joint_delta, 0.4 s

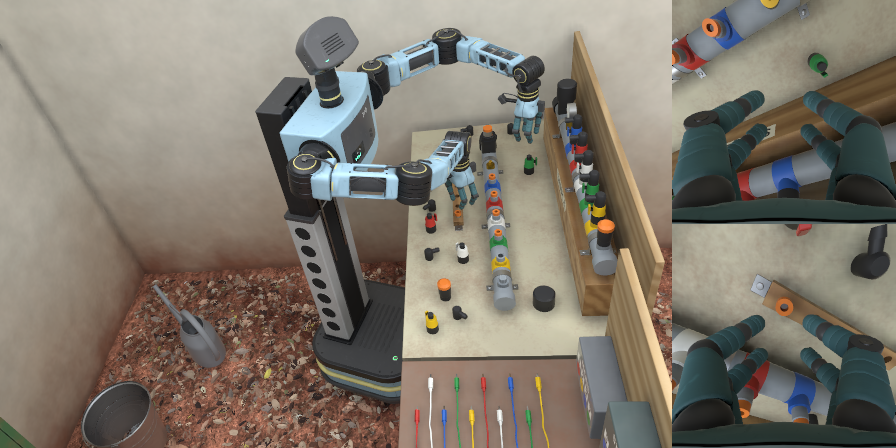R joints 81 -11 -106 78 -96 74 133, 359 135 85, 0 0 -100, -74 68 0, 33, tips 19 -25 131, 19 25 131, -19 25 131, -19 -25 131. L joints 88 59 -88 89 -91 90 111, 517 331 213, 0 0 -100, 15 99 0, 34, tips 19 25 131, 19 -26 131, -19 -25 131, -19 25 131. Torso joints 731. Base. Camera 828 -1234 1380, -43 61 -67, 89 41 -20

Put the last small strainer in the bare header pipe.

R496499497498497496500501t500500500i500500500m500500500r500500500 L500500500500500500500501t500501500i500499500m500500500r500500500 B500500500
